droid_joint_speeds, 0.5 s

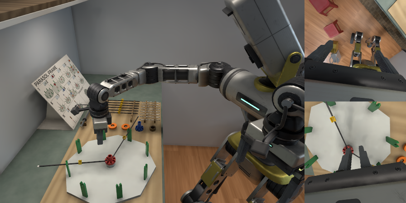R joints 80 43 -76 75 79 -91 38, 552 -282 137, 8 -1 -100, -12 -99 0, 20. L joints 119 58 -82 129 124 -104 77, 282 199 322, 0 0 -100, 0 -100 0, 110. Torso joints 367. Base. Camera 650 372 701, -38 -77 -52, -90 43 3

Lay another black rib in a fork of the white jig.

[-0.15, 0.76, 0.12, 0.54, 0.20, -0.11, 0.06, 0.82, 0.00, 0.00, 0.00, 0.00, 0.00, 0.00, 0.00, 0.00, 0.000, 0.000, 0.000, 0.000]
